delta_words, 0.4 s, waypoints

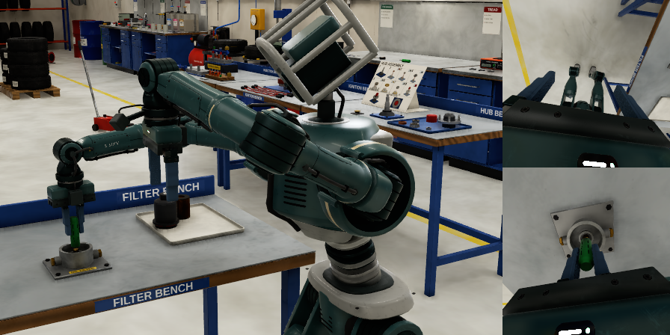R -463 598 1716, 1 100 1, 85 -2 53, 22. L -168 356 1267, 0 100 0, -38 0 93, 110. Base. Camera 701, 0 25 97, 100 1 0

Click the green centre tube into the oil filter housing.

R down 14 away 2 tipright 1 close 22 L right 0 B500500500
